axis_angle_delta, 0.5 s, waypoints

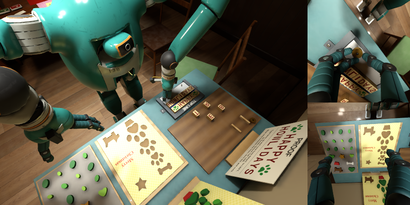R 372 -288 265, 0 0 -100, 0 100 0, 126, tips 0 -75 146, 12 74 147, -12 74 147. L 306 129 34, -1 0 -100, -72 69 1, 14, tips 0 17 145, 12 -23 147, -12 -6 144. Base. Camera 617 -188 664, -43 32 -85, 63 78 -3

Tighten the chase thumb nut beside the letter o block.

right position: 0.0 0.0 0.0; rotation: 0.77 -0.64 -0.05 0.1
left position: -0.2 -0.6 2.2; rotation: -0.33 0.48 0.81 0.7; gripper: 3.4; thumb: 0.0 0.7 0.1; index: 0.0 -0.1 0.0; middle: 0.0 -2.4 0.3
base: 0.0 0.0 0.0
